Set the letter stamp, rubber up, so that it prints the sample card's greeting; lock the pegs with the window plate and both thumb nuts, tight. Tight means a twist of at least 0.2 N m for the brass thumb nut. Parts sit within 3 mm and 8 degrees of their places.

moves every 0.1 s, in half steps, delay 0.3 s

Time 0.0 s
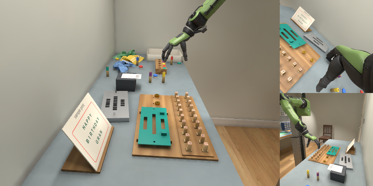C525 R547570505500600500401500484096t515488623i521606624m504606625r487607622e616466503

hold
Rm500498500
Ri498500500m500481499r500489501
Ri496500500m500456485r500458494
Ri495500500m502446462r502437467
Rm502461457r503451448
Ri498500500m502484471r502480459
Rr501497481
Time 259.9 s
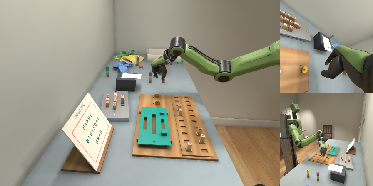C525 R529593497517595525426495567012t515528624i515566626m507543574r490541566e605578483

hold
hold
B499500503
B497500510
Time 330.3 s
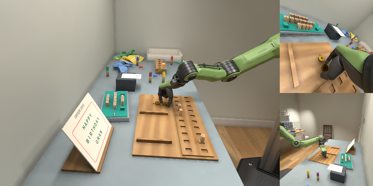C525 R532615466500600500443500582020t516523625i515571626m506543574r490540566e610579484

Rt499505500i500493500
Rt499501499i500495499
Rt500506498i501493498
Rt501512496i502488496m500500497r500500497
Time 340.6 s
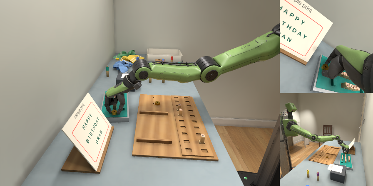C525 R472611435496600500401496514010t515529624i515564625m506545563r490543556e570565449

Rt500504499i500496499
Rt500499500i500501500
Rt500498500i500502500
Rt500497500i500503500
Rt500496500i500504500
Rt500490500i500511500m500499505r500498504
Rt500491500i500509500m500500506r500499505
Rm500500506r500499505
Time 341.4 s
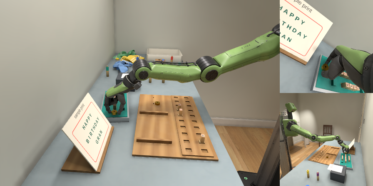C525 R472611435496600500401496514015t515526624i515568626m506545563r490543556e570565449

Rm500500506r500499506
Rr500499505
Rm500500503
hold
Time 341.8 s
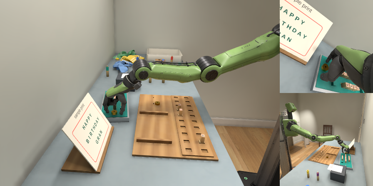C525 R472611435496600500401496514029t514517624i515577626m506544570r490541561e570565449

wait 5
R515498497503500500500
R531498496
R529498502506502499500
R519498512
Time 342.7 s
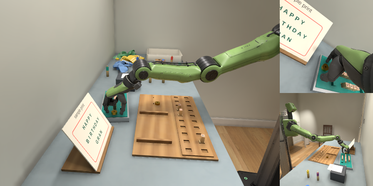C525 R472611435496600500401496514030t514516624i515578626m506544574r490540566e570565449

R515500514504500498500
R518500509504500498500i500494499
R523500503504500498500i501493499
R524500496i501492499
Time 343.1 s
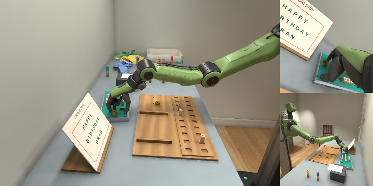C525 R477610436496600503401496514032t514516624i515582626m506544574r490540566e574573452

R521500489i502491500
R516500482i502492500
R510500477497498500500i502494500
R504500472
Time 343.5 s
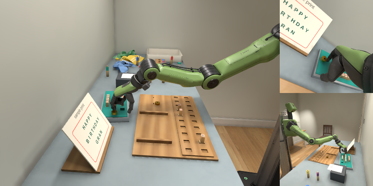C525 R481610438497600506401496515031t514516624i514581625m506544574r490540566e576576455

R498502473494498501500
R492500481i500502500
R487500485496500499500i499504501
R481500488494500501500i499506501
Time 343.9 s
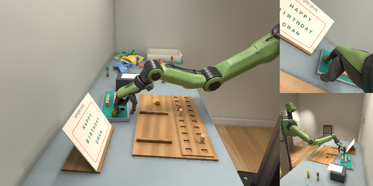C525 R484610434497600504401496514027t514516624i516572625m506544574r490540566e577579454

R479502494i499508501
R478500503i499509501
R479500511i499510500
R484500518i498510500
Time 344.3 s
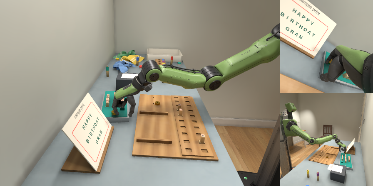C525 R482610430497600501401497514026t515516624i516571625m506544574r490540566e576576451

R489500524503500500500i498509500
R495500526
R502500524503502500500i498500500
R508500519506502499500i499498500
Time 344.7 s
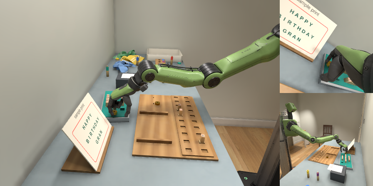C525 R478610431496600500401496514030t515516624i516578625m506544574r490540566e574572450

R513500515i500496500
R517498511506500499500i501495500
R521500506i501494500
R522500497i501493500
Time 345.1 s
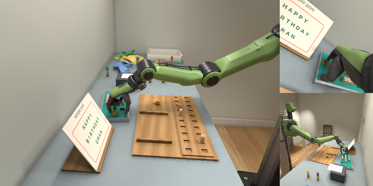C525 R477610436497600503401496514033t514516624i514584625m506544574r490540566e574572452

R521500489i502493500
R516500482i502492500
R511500476497498500500i503492500
R505500471
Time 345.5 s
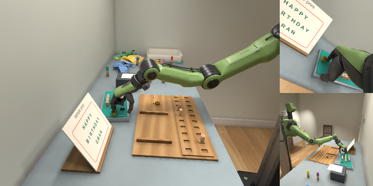C525 R481610438497600506401496514032t514516624i513583625m506544574r490540566e576576455

R498500470494498501500
R490500474
R485500483496500499500i501502500
R481500488496500502500i500504500
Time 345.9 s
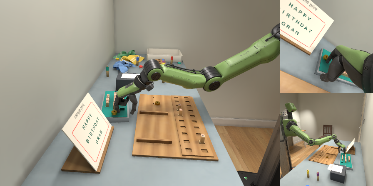C525 R484610435497600504401496514028t514516624i515573625m506544574r490540566e578579455

R481500495497500500500i500506500
R479500501i499508500
R480500510500500500500i498508500
R482500517i498508501
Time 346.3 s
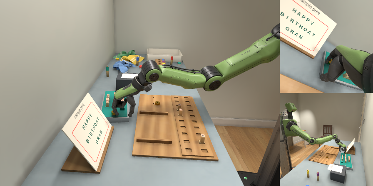C525 R482610431497600501401496514026t515516624i517571625m506544574r490540566e576576451

R489500521i498507501
R495500526503502500500i497505500
R502502527506502499500
R509500522i498499500
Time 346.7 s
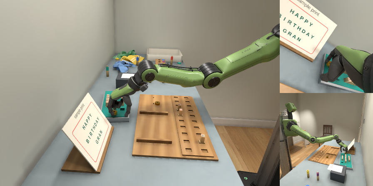C525 R478610431497600500401496513029t515516624i517577625m506544574r490540566e574572450

R515500517506500499500i500497500
R519500512i501496500
R522500504503500500500i501494500
R521500496i501494500
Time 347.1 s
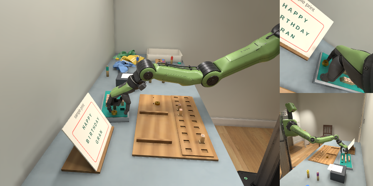C525 R477611436497600503401496514032t515516624i513583625m506544574r490540566e574572452

R520500487i501493500
R516500482i502493500
R511500476497498500500i503493500
R506500472i503494500
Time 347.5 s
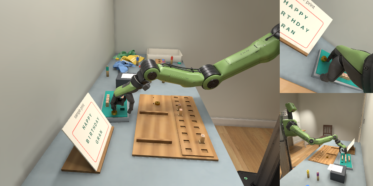C525 R481611438497600506401496515032t514516624i513582625m506544574r490540566e576577455

R498500470496498499500
R491500473496498499500i502501500
R485502481494498501500
R481500488i500504500
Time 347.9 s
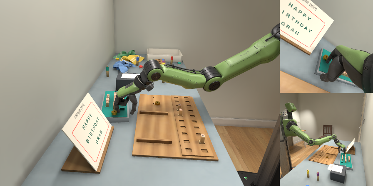C525 R484610435497600504401496515028t514516624i515574625m506544574r490540566e578579455

R480500497497500500500i499505501
R479498501i499507501
R480500510i499507501
R482500517i498507500
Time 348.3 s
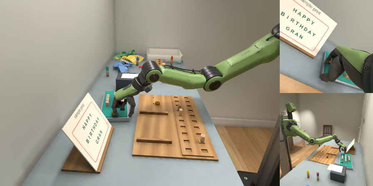C525 R482611430497600501401497514027t515516624i517572625m506544574r490540566e576576451

R489500521i498507500
R495500526503502500500i497506500
R502500527506502499500
R510500523i498498500
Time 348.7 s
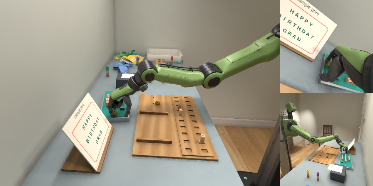C525 R478610431496600500401496513029t515516624i517576626m506544574r490540566e574572450

R515500517506500499500i500497500
R517500511i500496500
R520500503503500500500i501495500
R521500496i501494499
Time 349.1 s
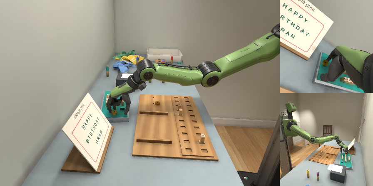C525 R477611436497600503401496514032t515516624i514583626m506544574r490540566e574572452

R521500489i502493499
R516500482i502493500
R511500476497498500500i503494500
R505500474i503495500
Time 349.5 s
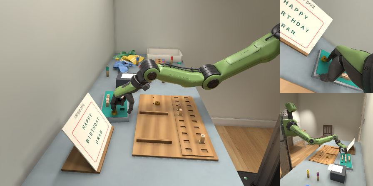C525 R481611438497600506401496514032t514516624i513582625m506544574r490540566e576577455

R498500470494498501500
R491500473i502501501
R486500482496500499500i500503501
R482500491497500500500i500504501
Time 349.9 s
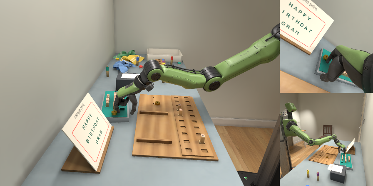C525 R484611435497600504401496514027t514516624i515573625m506544574r490540566e578579455

R480500497497500500500i499505500
R477500500i499508500
R478500509i498510500
R483500515i498511501
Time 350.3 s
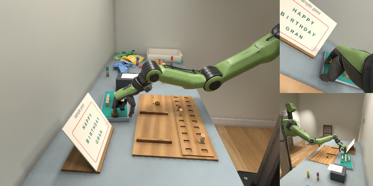C525 R482611431497600501401497514026t515516624i517571625m506544574r490540566e576576451

R491500515i498509501
hold
hold
Ri499499499
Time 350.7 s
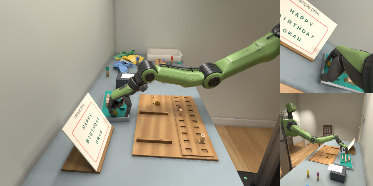C525 R478611431497600500401497513029t515516624i516578625m506544574r490540566e574572450

Ri499497499
Ri499496500
R500500507i499495500
R499500514503500500500i500494500
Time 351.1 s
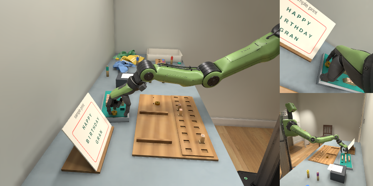C525 R477611432497600500401497514032t515516624i515584626m506544574r490540566e574572450

R501500518i500494500
R506500522504500501500i500493500
R513500520506502499500i500492500
R518500516
